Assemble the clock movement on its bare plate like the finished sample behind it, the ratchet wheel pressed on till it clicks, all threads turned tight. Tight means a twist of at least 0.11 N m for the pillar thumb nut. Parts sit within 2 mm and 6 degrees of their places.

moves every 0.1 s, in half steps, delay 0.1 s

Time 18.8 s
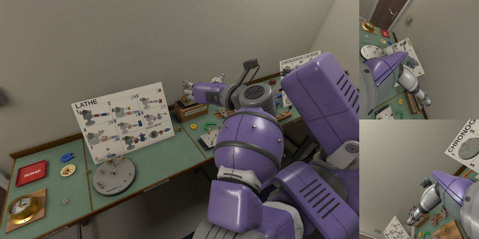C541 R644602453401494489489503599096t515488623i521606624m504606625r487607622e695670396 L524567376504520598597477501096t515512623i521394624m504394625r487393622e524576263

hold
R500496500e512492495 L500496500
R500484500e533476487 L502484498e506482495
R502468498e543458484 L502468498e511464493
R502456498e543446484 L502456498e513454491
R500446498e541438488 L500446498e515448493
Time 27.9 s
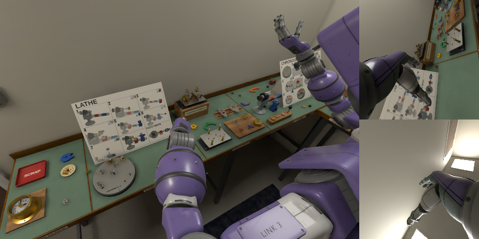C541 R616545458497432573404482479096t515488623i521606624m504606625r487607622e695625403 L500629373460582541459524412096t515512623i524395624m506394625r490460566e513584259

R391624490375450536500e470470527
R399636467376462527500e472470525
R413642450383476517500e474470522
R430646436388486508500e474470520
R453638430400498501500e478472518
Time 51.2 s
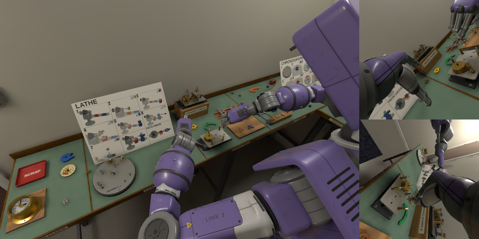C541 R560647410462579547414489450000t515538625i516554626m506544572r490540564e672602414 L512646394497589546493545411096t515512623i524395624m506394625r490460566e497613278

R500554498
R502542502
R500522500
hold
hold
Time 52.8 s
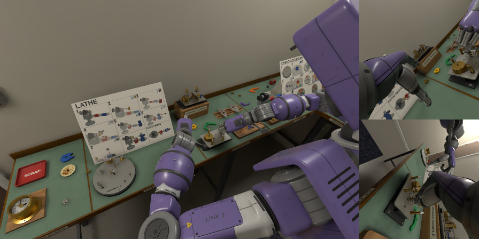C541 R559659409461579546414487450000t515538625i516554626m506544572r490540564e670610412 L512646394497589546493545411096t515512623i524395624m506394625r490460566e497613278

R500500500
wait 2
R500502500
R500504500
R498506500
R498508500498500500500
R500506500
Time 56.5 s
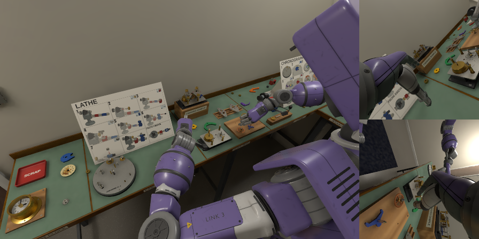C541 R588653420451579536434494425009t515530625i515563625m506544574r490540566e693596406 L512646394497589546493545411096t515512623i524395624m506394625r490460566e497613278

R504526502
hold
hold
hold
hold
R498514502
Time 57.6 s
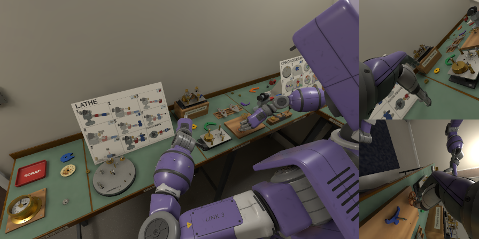C541 R589664420451580535436494424009t515530625i515563625m506544574r490540566e694601405 L512646394497589546493545411096t515512623i524395624m506394625r490460566e497613278

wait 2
Rt500504500i500498500
Rt500506500i500496501
Rt500506500
Rt500506500i500495500
Rt500505500i501493500
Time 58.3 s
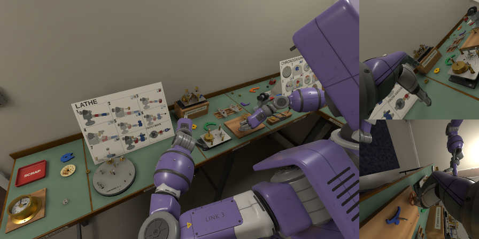C541 R589664420451580535436494424002t515535625i515560626m506544574r490540566e693602405 L512646394497589546493545411096t515512623i524395624m506394625r490460566e497613278

Rt500505500i501493500
Rt500502499i500496499
Rt501504498i501496498m500500499r500500499
Ri501497498m500500498r500500498
Ri500499498m500500497r500500497
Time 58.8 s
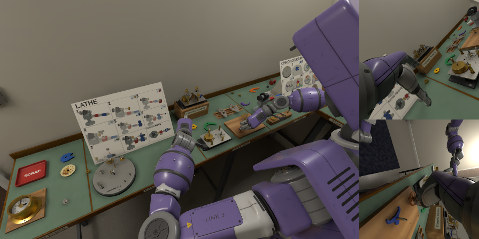C541 R589664420451580535436494424000t515536625i516554626m506544574r490540566e693601405 L512646394497589546493545411096t515512623i524395624m506394625r490460566e497613278

hold
hold
hold
R500490500
R500476500
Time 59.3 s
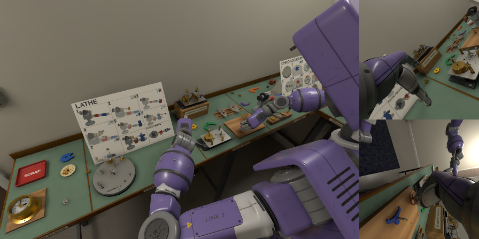C541 R589664420451580535436494424000t515538624i516556625m506544571r490540563e693602405 L512646394497589546493545411096t515512623i524395624m506394625r490460566e497613278

R500464500
R500454500e504474502
R500446500
R500438502
R500446500
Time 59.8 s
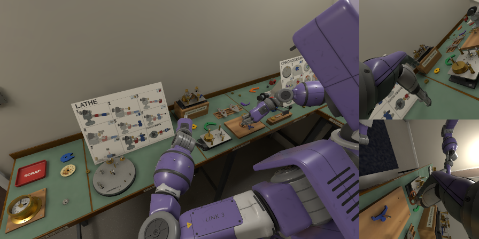C541 R589652420451580535436494424000t515538624i516556625m506544571r490540563e695596405 L512646394497589546493545411096t515512623i524395624m506394625r490460566e497613278

R498458500
R500478500
R500494500
hold
hold
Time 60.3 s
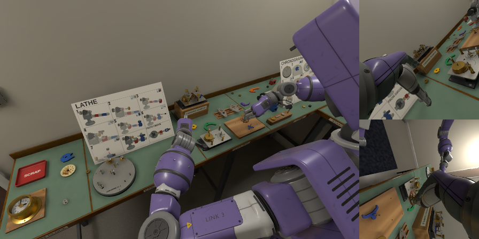C541 R589644420451580535436494424000t515538624i516556625m506544571r490540563e696593405 L512646394497589546493545411096t515512623i524395624m506394625r490460566e497613278

R500500500
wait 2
R475500494502498498500
R449500489502496498500e454494526
R424500483502496498500e431490536
R412500482502496498500
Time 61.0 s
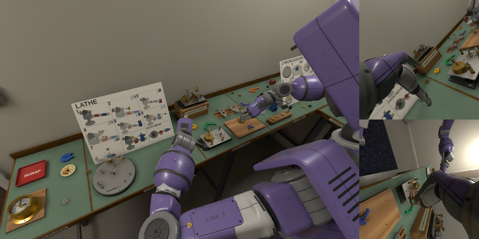C541 R582644419451580535437495422000t515538624i516556625m506544571r490540563e691593408 L512646394497589546493545411096t515512623i524395624m506394625r490460566e497613278

R406500479502494496500
R403498477504494496500
R412508478504494498500e407494521
R426520483502496498500
R455538490
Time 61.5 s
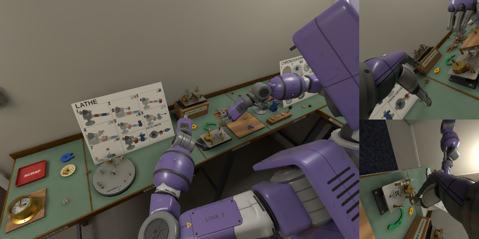C541 R557646413452581534441499419000t515538624i516556625m506544571r490540563e667592416 L512646394497589546493545411096t515512623i524395624m506394625r490460566e497613278

R486552497
R500548500
R502538500
R502520500
R500506500
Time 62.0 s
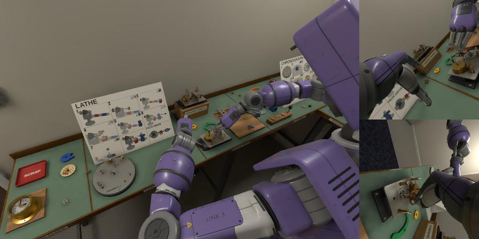C541 R554657412452581534441499419000t515538624i516556625m506544571r490540563e660598416 L512646394497589546493545411096t515512623i524395624m506394625r490460566e497613278

hold
hold
hold
R498502500498500500500
R498506500496500500500
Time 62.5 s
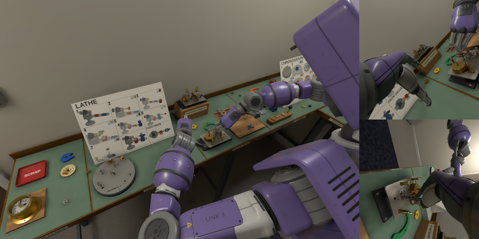C541 R554657412452581534441499419000t515538624i516556625m506544571r490540563e660598416 L512646394497589546493545411096t515512623i524395624m506394625r490460566e497613278

R498506500
hold
hold
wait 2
R500500500498500500500
hold
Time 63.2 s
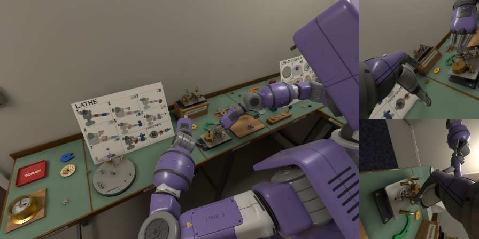C541 R553658412452581532441498419000t515538624i516556625m506544571r490540563e660599416 L512646394497589546493545411096t515512623i524395624m506394625r490460566e497613278

R500500502498500498500
R500502502
R500506500
R500506498
R500504500
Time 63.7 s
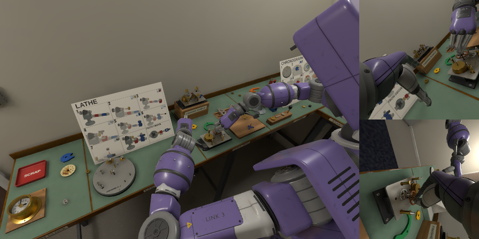C541 R553659412453582531441497419000t515538624i516556625m506544571r490540563e659600416 L512646394497589546493545411096t515512623i524395624m506394625r490460566e497613278

R500502500
Re498494502
hold
hold
hold
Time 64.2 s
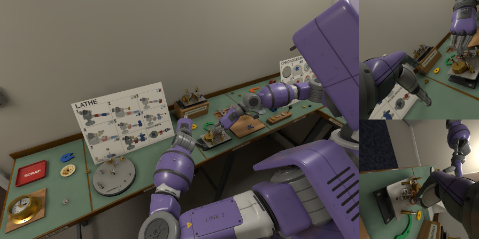C541 R553659412453582531441497419000t515538624i516556625m506544571r490540563e659600416 L512646394497589546493545411096t515512623i524395624m506394625r490460566e497613278

hold
R500502500
R500506500
R500508500
R500508500502500500500
hold
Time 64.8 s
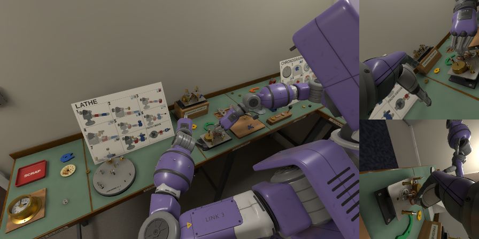C541 R553660412453582531441497419000t515538624i516556625m506544571r490540563e659600416 L512646394497589546493545411096t515512623i524395624m506394625r490460566e497613278

R500502498
hold
hold
hold
Rt500502500i500499500
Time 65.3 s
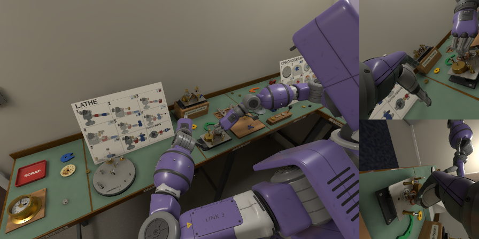C541 R553661412453582532441498419000t515538624i516556625m506544571r490540563e659600416 L512646394497589546493545411096t515512623i524395624m506394625r490460566e497613278

Rt499500500i500499500
Rt500499500i500501500
Rt500498500i500502500
Rt501498500i500503500
Rt500497500i499503500
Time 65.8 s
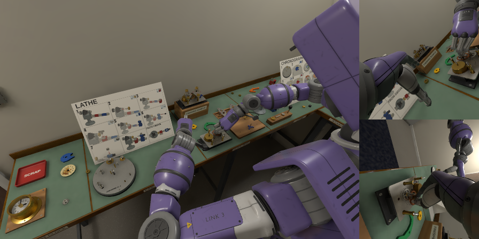C541 R553661412453582532441498419000t515537624i516558625m506544571r490540563e659600416 L512646394497589546493545411096t515512623i524395624m506394625r490460566e497613278

Rt500495500i499504500m500500501r500500501
Rm500500502r500500502
hold
Rm500500502r500500502
Rt500499500i500501500
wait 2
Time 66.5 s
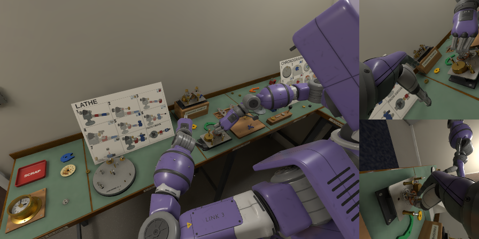C541 R553661412453582532441498419007t515531624i515562625m506544574r490540566e659600416 L512646394497589546493545411096t515512623i524395624m506394625r490460566e497613278

hold
R500474502t500496500i499504500
R505452506
R528454520502508502500
R558474537502518502500i500502500e562474494
R575486549502522504500e575478489
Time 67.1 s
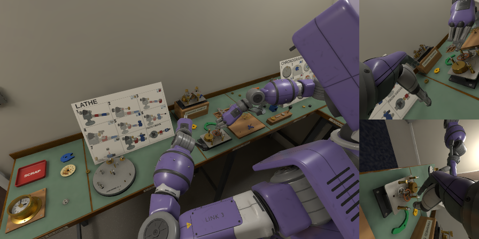C541 R557653415453581535438498421013t515527624i515566625m507544574r490540566e663596416 L512646394497589546493545411096t515512623i524395624m506394625r490460566e497613278

R582496557502524504500e583486482
R582502557502524502500e576492479
R582502557502526502500e572492475
R582502557502526502500e572496471
R582500557502524502500e566496470
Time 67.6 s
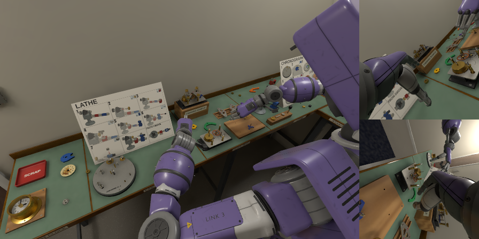C541 R579652431461579547422498438013t515527624i515567625m507544574r490540566e683593411 L512646394497589546493545411096t515512623i524395624m506394625r490460566e497613278

R582502557502524502500e561496468
R582502557502526502500e553496469
R571510550502522502500
R554520539502516502500
R530532523502510500500
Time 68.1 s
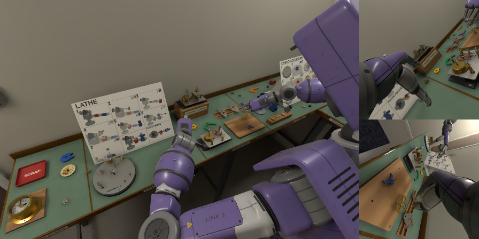C541 R600653445470578555410497456013t515527624i515567625m507544574r490540566e699592403 L512646394497589546493545411096t515512623i524395624m506394625r490460566e497613278

R511538507
R500526500
hold
hold
hold
hold
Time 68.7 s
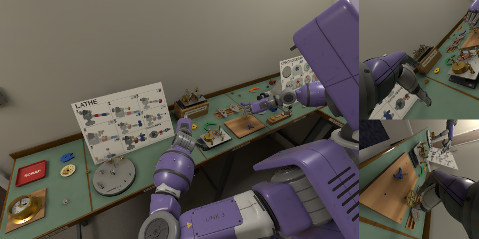C541 R603659447472577557409497459013t515527624i515567625m506544574r490540566e700594402 L512646394497589546493545411096t515512623i524395624m506394625r490460566e497613278

R498504500t500494500i500505500
R498510500t500489500i500511500
R500512500t500484500i500516500
R500512500t501487500i500513500
R500510502
R500510502t500496500
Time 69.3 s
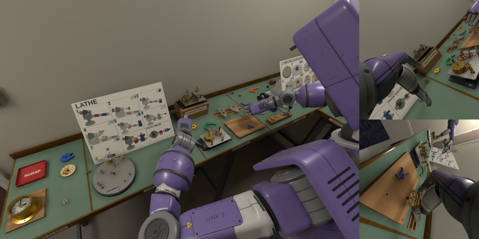C541 R603662447472577557409497459035t515513624i515581626m506544574r490540566e699595403 L512646394497589546493545411096t515512623i524395624m506394625r490460566e497613278

R500508500
R500508500
R500508500
R500508500
hold
